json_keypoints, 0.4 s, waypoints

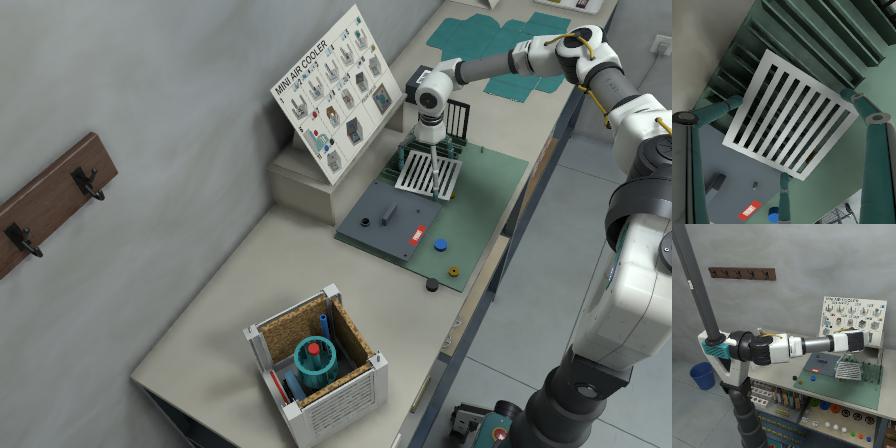R 543 -489 41, 0 0 -100, -99 -13 0, 169, tips 0 -76 200, 84 50 198, -85 50 198. Base. Camera 148 586 1217, 36 -52 -78, -87 -49 -7
{"arm": {"points": [542.1, -488.8, 160.7, 636.2, -476.2, 41.0, 448.9, -501.1, 40.3], "thumb": [0.0, -75.7, 199.6], "index": [84.2, 50.3, 198.0], "middle": [-85.1, 50.4, 197.9]}, "base": [0.0, 0.0, 0.000]}

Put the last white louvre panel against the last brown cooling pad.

{"arm": {"points": [542.5, -486.4, 203.1, 630.1, -482.8, 83.6, 456.5, -493.6, 82.6], "thumb": [0.0, -67.7, 200.7], "index": [70.8, 44.4, 202.3], "middle": [-71.1, 44.4, 202.3]}, "base": [0.1, 0.1, 0.000]}
